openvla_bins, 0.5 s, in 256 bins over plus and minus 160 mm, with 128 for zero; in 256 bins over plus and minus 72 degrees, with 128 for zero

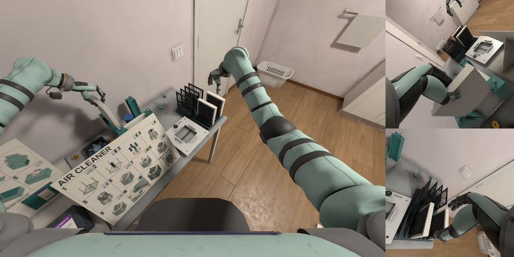R 106 -206 666, 1 61 79, -40 -73 56, 64, tips 13 1 104, 18 77 106, 4 78 105. L -423 -118 601, 1 62 78, -71 55 -43, 14, tips 13 -24 104, 17 -51 105, 4 -50 105. Base. Head 0 52. Camera 707, 0 -61 -79

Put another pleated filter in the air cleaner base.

128 128 128 128 128 128 203 128 128 128 128 128 128 128 128 128 127 160 172 127 128 128 0 128 128 128 128 128 128 128 128 128 128 128 128 128 128
